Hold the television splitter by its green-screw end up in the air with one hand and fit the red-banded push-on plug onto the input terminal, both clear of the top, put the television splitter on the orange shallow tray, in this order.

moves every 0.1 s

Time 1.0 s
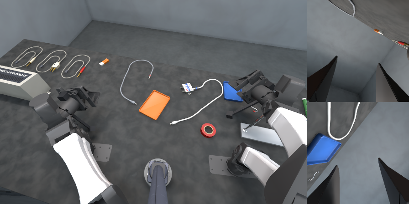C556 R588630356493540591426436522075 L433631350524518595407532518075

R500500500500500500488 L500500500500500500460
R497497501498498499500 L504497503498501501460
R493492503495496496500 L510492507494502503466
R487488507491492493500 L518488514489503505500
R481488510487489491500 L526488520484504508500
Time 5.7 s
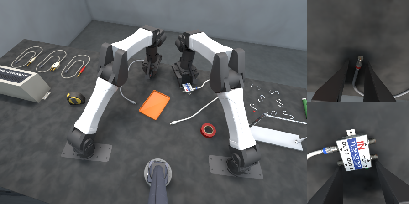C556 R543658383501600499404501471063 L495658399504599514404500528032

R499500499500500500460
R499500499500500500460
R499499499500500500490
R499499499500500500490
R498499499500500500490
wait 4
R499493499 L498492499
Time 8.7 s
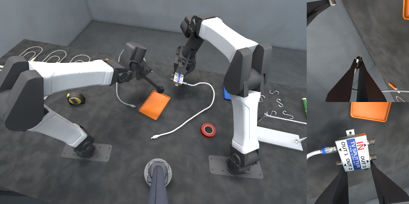C556 R528634379478597513404476517044 L497625380524550583433570478010

R486489498501507506500 L504492491511486487500
R486490498501507506500 L505494492512486487500
R486490498501506506500 L506495492512486487500
R487491498501505505500 L506497493510488489500
R487492498501504505500 L507499494508490490500
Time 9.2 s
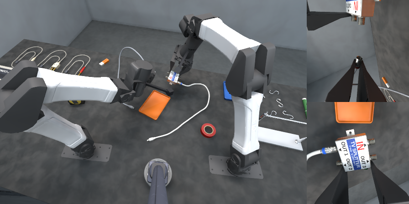C556 R523632379473595516408470526044 L499623376513531594452585479010

R488493498500503504500 L508503496505493493500
R489493498500503504500 L508505497503496496500
R492493499 L506504499
hold
hold
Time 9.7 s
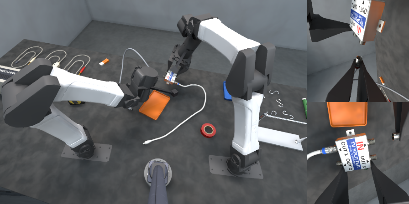C556 R520631378471594517410467529044 L502624375508525596459589480010

hold
hold
hold
hold
hold
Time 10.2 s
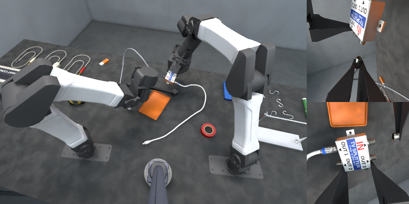C556 R520631378471594517410467529044 L502624375508525596459589480010

hold
hold
hold
hold
hold
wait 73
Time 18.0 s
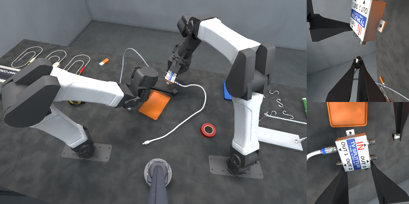C556 R520631378471594517410467529044 L502624375508525596459589480010

L506503498499499497500
L510505497499499495500
L513505496499499496500
L512503496
L511501497
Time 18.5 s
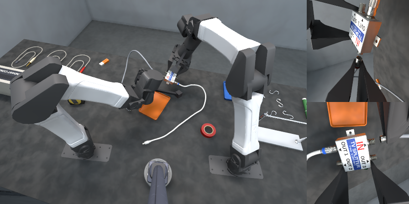C556 R520631378471594517410467529044 L506625374508526596463590479010

L507501498
L505501499
L504501499
L504501499
L504500499
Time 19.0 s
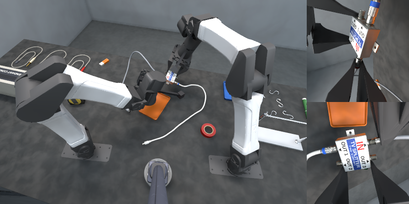C556 R520631378471594517410467529044 L508626373507526596463590479010

L504500499
hold
hold
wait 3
R488489503503500506500 L513503494498505499500
R480483507505500510500 L521506488497509498500
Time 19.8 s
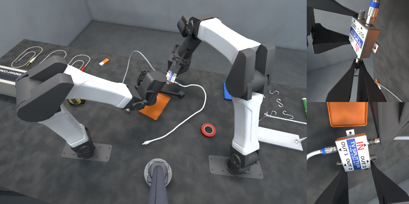C556 R520631379471594517410467529044 L508626373507526596463590478010

R470476510507500515500 L529509482495514498500
R460468513508500520500 L538512475493518497500
R450460516511499525500 L547516467491523496500
R441450519513498530500 L555519459489529496500
R430439520515497535500 L564521449487534496500
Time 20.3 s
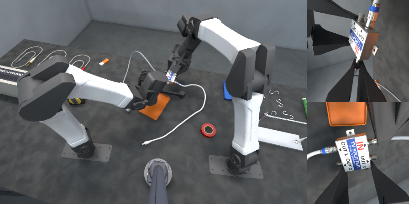C556 R519631379470594518411466529044 L510627373509527596463590478010

R421430521517496540500 L571524441485539495500
R419427520517496541500 L573525438485540495500
R420429520
R430439518515497535500 L561522448487534496500
R442450515512498529500 L551519459489528497500
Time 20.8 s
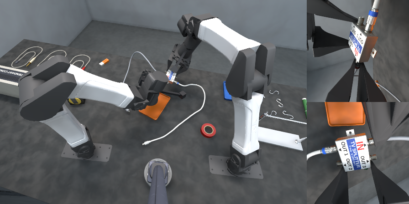C556 R519630379469593519411465529044 L511626373510526596463591479010

R453462512510499523500 L541515468492522498500
R465472509507499517500 L531512478494516498500
R477481505505500511500 L520508486496510499500
R489490501502500505500 L508505494498504500500
R502498495498500500500 L496501501501497501500
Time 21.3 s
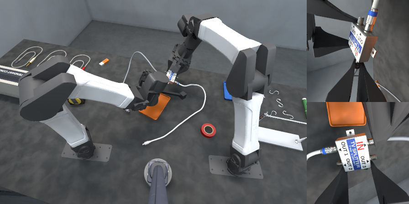C556 R520631379471594518410467529044 L510626373508526596463591479010

R512504491496500495500 L487498507503493501500
R513505490496499494500 L486497508503492501500
R509503491 L489498506
R500499495498499499500 L496500502501497500500
R493494500500500503500 L503502498499502500500
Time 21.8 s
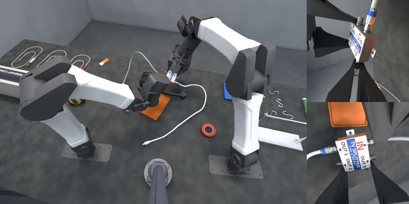C556 R520631378472594517410468529044 L510626372507525596463591479010

R492493501501501504500 L504502498499502500500
L503502499499502500500
hold
hold
R493494501501500504500 L503502498499502500520
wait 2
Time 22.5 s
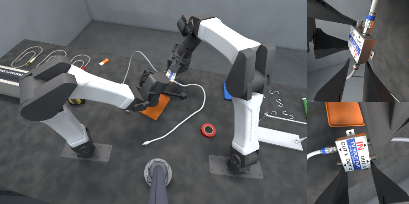C556 R520630379470594518410466528044 L510626372508526596463591479030

R495495498 L502502499
L501501498
L498499492
R495496498 L492495484
R493500499 L482490478499502502500
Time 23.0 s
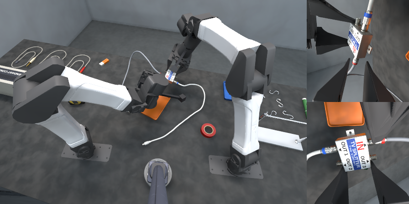C556 R519631379470594518411466529044 L509626370509526596463590479030

R490505500499500501500 L471487478498503504500
R485513501498499499500 L460486481497504508500
R481519501497499498500 L456488485496506511500
R478522499496499496500 L451491491496507513500
R477523496495499495500 L448494495496507513500
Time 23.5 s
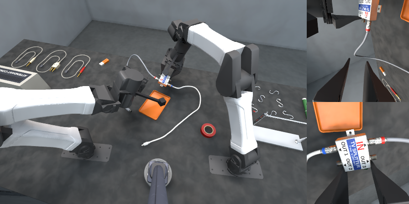C556 R512639380475596515409471530044 L488618362513532594448583479030

R476522491494498493500 L447495497496506511500
R478521485493498490500 L448495498496505510500
R483519477493498489500 L454495499497504508500
R490516471493498490500 L462496500498503505500
R496512470494498493500 L472497501499502503500
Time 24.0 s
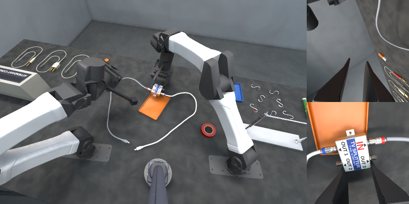C556 R504649372491599505405490529044 L465614362515537592436574480030

R500510475496499495500 L482498501499501502500
R502506480497500497500 L490500501
R502501486
R501496492500499500500
hold
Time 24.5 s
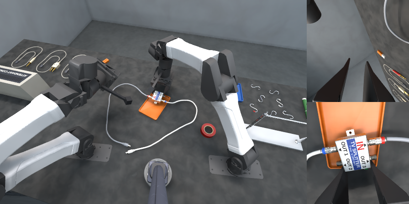C556 R506653366495600501405495529044 L462614363515539591435573480030

L499498499
R498494497
hold
R498494497500500501500
R497495497500501502500
R496497495499503502500
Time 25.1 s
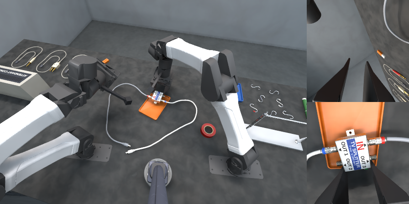C556 R505653366494600502405494530044 L462614362515538591435573480030

R495501494498505503500
R497505495498505504500
R497506496499504504500
R497504497499503503500
R498502498
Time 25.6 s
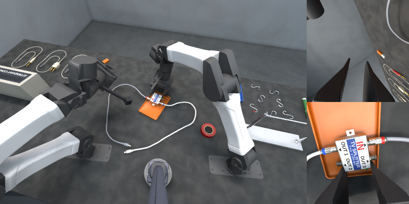C556 R504656365491600500408491538044 L462614362515538591435573480030

R498501499
R498501499500501501500
hold
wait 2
R500500500500500500500
hold
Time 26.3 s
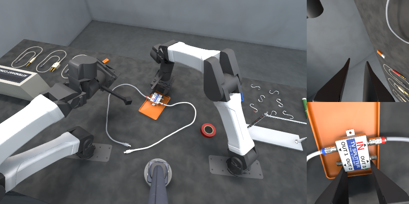C556 R504656364490600500408491539044 L462614362515538591435573480030

hold
hold
R498500500500500501513
hold
hold
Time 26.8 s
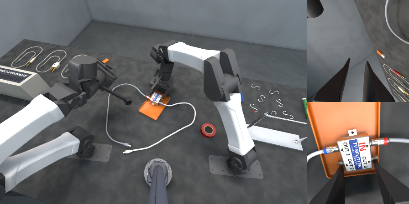C556 R504656364490600500408491539057 L462614362515538591435573480030

R499493500
R500484501
R504472502502500500500
R510461503505500499500
R518456503510501497500
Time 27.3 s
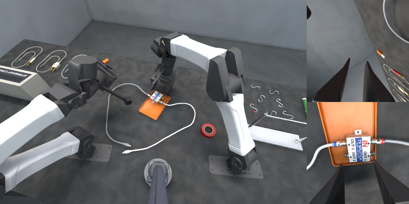C556 R507646365492600504408491539057 L462614362515538591435573480030

R524459504515502495500
R527468502516502494500
R528476500514501495500
R526484500510501496500
R520489499507501497500
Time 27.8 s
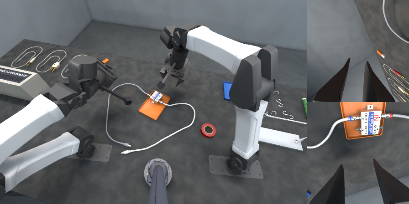C556 R520633366501596526408490539057 L462614362515538591435573480030

R513493500
hold
hold
hold
hold
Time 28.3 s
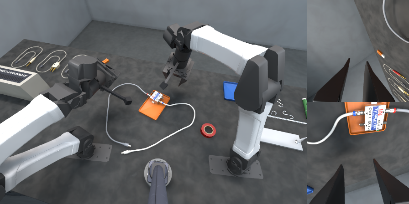C556 R522632366502596528408490539057 L462614362515538591435573480030

hold
hold
hold
hold
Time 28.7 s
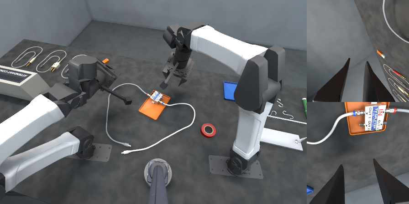C556 R522632366502596528408490539057 L462614362515538591435573480030

hold
hold
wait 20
L500499500
done
